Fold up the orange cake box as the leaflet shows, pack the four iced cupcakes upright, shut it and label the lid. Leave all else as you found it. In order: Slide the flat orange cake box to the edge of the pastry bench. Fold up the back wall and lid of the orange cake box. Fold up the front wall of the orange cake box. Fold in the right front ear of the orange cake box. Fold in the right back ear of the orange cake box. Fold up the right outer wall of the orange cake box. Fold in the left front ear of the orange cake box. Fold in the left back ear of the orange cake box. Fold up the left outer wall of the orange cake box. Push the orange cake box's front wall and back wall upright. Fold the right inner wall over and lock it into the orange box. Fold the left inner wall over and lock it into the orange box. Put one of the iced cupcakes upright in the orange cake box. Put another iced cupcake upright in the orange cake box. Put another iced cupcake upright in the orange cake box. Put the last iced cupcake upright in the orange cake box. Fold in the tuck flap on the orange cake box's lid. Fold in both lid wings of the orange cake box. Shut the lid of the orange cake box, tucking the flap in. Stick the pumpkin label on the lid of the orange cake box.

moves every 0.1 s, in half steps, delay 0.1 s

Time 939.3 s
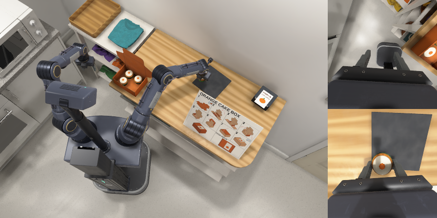C568 R568899471514597520582500442056e500805422 L380889483500600500600500492066e362786420

R391478458500500500500e432430461
R384488455e432436459
R386494455498500500497
R386494455
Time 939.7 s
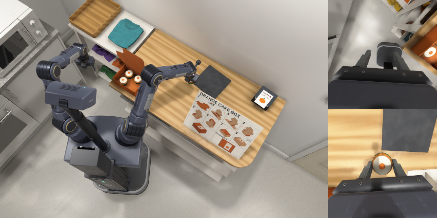C568 R545896462514597520582500442055e487791413 L380889483500600500600500492066e362786420

R384492453
R384492453
R386492455
R385494457
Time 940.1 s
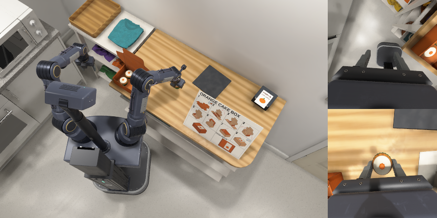C568 R522894453514597520582500442054e475782401 L380889483500600500600500492066e362786421

R385494461e435476452
R383494468500500502497e426482458
R381494488500500500496e419492474
R382496511500500500508e418500489
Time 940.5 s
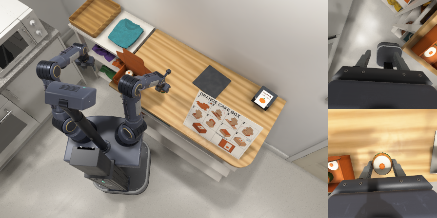C568 R498894447514597520581500442053e461778392 L380889483500600500600500492066e362786421

R383498527e415508502
R385500535500498502508
R384500539
R386500541
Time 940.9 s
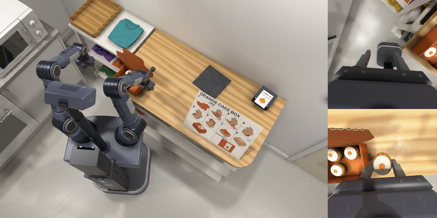C568 R475894454514597520582500442053e443781393 L380889483500600500600500492066e362786421

R388500540
R393500537
R414500528
R443498518
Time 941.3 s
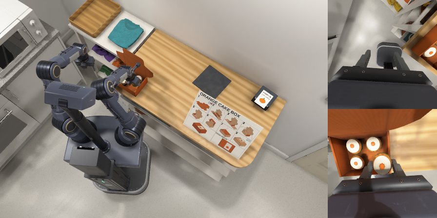C568 R453894461514597520582500442052e429786393 L380889483500600500600500492066e362786421

R473498510
hold
hold
R502498498
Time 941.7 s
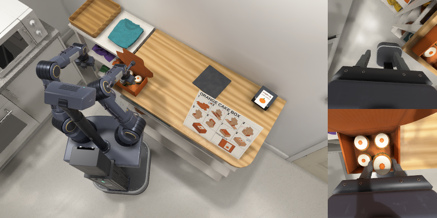C568 R450894463514597520582500442052e427786393 L380889483500600500600500492066e362786421

hold
hold
hold
R503500497
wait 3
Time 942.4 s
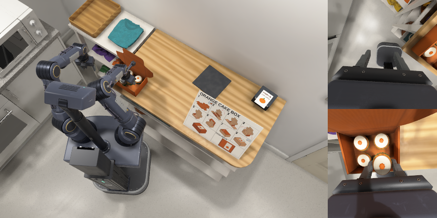C568 R450894463514597520582500443052e427786393 L380889483500600500600500492066e362786421

R500528498
R500558498
R502574498
R502570498
